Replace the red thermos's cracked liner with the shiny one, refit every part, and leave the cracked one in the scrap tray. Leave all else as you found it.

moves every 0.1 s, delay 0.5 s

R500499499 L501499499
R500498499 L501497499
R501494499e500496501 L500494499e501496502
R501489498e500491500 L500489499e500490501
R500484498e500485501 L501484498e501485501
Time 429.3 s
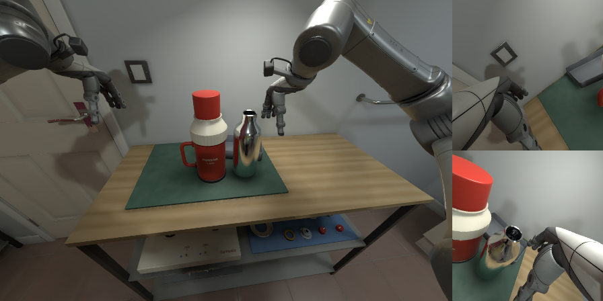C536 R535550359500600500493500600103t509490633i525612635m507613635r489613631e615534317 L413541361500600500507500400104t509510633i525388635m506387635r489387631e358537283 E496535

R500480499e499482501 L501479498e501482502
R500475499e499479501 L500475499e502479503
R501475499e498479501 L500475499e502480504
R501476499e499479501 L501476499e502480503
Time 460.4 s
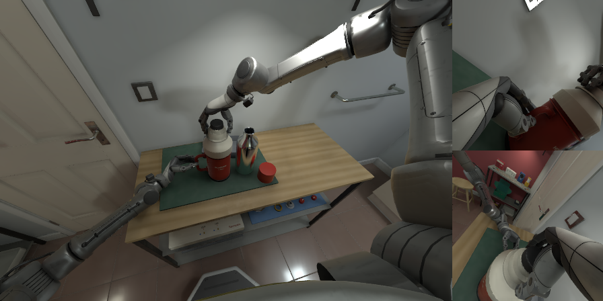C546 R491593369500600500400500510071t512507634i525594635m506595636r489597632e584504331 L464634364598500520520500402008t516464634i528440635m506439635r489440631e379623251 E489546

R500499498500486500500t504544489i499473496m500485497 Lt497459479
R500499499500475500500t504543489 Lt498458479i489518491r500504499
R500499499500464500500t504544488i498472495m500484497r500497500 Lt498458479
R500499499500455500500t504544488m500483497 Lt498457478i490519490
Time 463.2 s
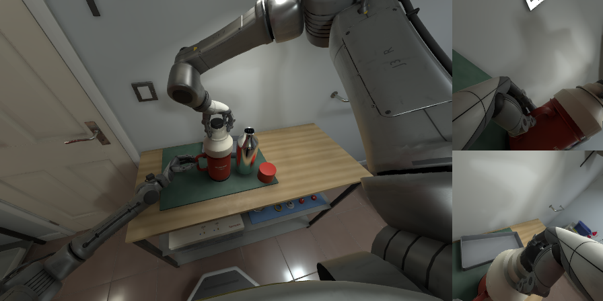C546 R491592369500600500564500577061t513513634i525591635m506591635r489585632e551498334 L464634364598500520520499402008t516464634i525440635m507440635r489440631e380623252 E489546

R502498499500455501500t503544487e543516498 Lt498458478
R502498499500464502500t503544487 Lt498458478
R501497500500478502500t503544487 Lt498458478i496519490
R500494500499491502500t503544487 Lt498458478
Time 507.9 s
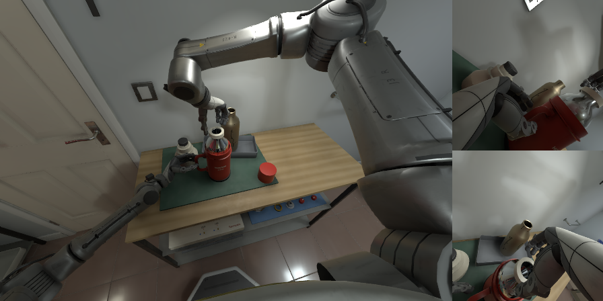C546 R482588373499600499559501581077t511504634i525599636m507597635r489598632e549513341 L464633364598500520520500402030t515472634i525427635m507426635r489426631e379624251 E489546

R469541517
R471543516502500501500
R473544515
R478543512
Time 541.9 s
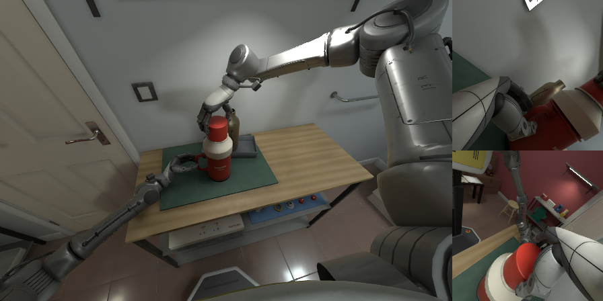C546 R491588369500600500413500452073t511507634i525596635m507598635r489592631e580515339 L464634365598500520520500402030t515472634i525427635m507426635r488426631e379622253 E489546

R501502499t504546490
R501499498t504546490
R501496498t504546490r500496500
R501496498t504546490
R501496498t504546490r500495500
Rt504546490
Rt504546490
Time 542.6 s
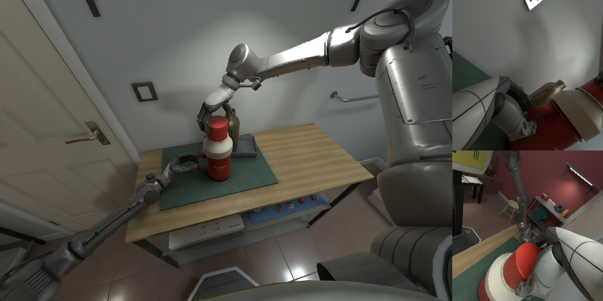C546 R491587368501600500413500451073t512507634i525597635m507598635r489592631e580514338 L464634364598500520520500402030t515472634i525427635m507426635r488426631e379623252 E489546

Rt502531496i499482499m500490499r500497500 L500498498t499503500i500497500m499497500r500496500
R501497498t500507500i500496500m500498500r500499500 L497498497t499507500i500493500m499493500r500493500
R501498498500499500500t500499500i500501500m500501500r500501500 L492498496t498510500i500490500m500490500r500490500
L488498495t498511500i500489500m500489500r500489500
R500497499i500501500m500501500r500501500 L485498494t499509500i500491500m500491500r500491500
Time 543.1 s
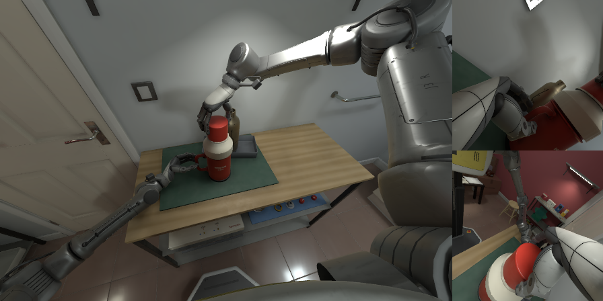C546 R492587368501600499413500451074t512508634i525597635m507598635r488592631e580514337 L464634364598500520520500402030t515472634i525427635m507426635r488426631e379623252 E489546

R501496499t500500499m500501500r500501500 L486497492
R501491499t500497500i500503500m500504500r500504500 L488496491
R501479498t499493500i499507500m500507500r500508500 L491494489
R503467498t498489500i499511500m500509500r500511500 L493493487
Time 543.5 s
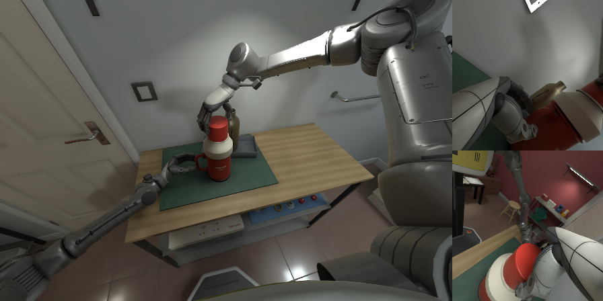C546 R492587368501600499413500451078t511505634i526599635m507600635r488593631e580514337 L460634363598500520520500402048t513481634i525417635m506416635r488416631e372615254 E489546

R508458495t498491500i499510500m500509500r500512500 L496492485
R516456491i500505500e510479486 L498490484
R529465486e522482482 L500490484e497502486
R540476481500500500500i500499500e533488480 L501491486e498501488
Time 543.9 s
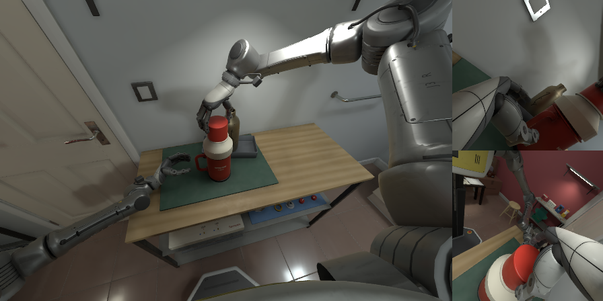C546 R492582368501600499413500451084t511502633i526602635m507604635r488597631e580512336 L454632360598500520520500402059t512487634i525412635m506411635r488411631e366608253 E489546

R546484479i500498500m500499500 L502492488e498499492
R547490479i500498500m500498500 L503493490e496496496
R540492482i500498500m500497500 L502494492e494491501
R529494487i500499500m500497500 L501494494e494490504
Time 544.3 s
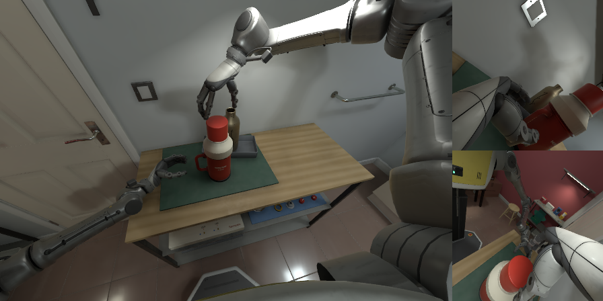C546 R499565364501600500413500451103t509493633i525612635m507613635r488609631e587503330 L452629354598500520520500402059t512487634i525412635m506411635r488411631e364609246 E489546

R514497493
R504500497
L501499499
hold
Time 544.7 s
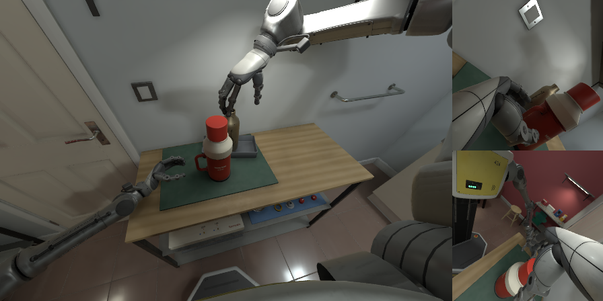C546 R515560357500600500413500451101t509493633i525609635m507611635r488609631e600500322 L452627350598500520520500402059t512487634i525412635m506411635r488411631e362608243 E489546

hold
hold
hold
hold
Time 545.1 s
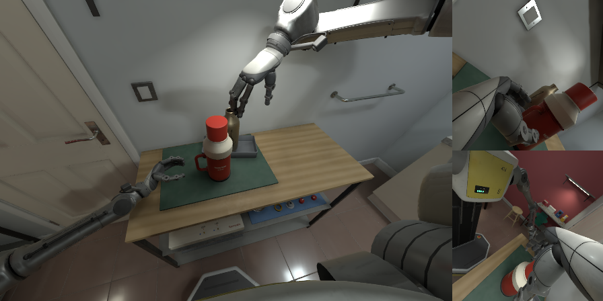C546 R521559355501600500413500451099t509493633i525608635m507609635r488609631e607501317 L452626349598500520520500402059t512487634i525412635m506411635r488411631e361605244 E489546

R500499499
hold
hold
hold
hold
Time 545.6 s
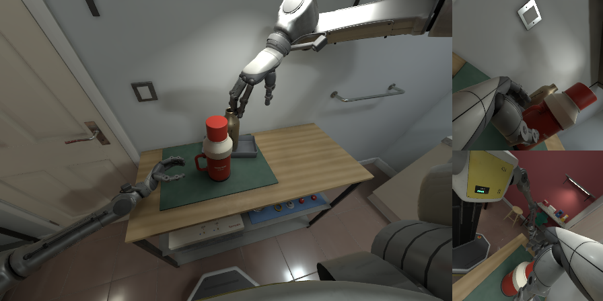C546 R521559355501600500413500451099t509493633i525608635m507609635r488609631e607501317 L452626349598500520520500402059t512487634i525412635m506411635r488411631e361605244 E489546

hold
hold
hold
hold
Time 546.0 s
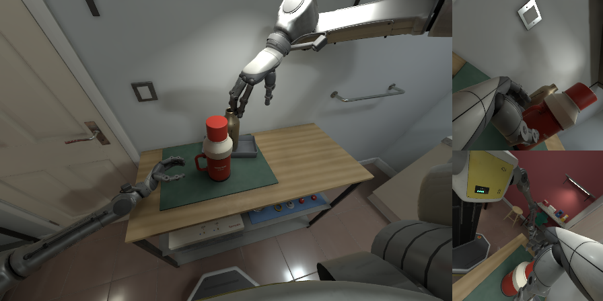C546 R521559355501600500413500451099t509493633i525608635m507609635r488609631e607501317 L452626349598500520520500402059t512487634i525412635m506411635r488411631e361605244 E489546

hold
hold
hold
hold
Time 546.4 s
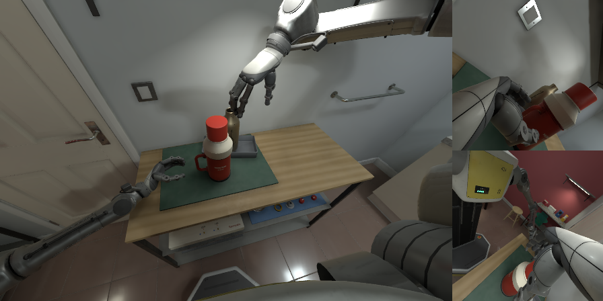C546 R521559355501600500413500451099t509493633i525608635m507609635r488609631e607501317 L452626349598500520520500402059t512487634i525412635m506411635r488411631e361605244 E489546

done
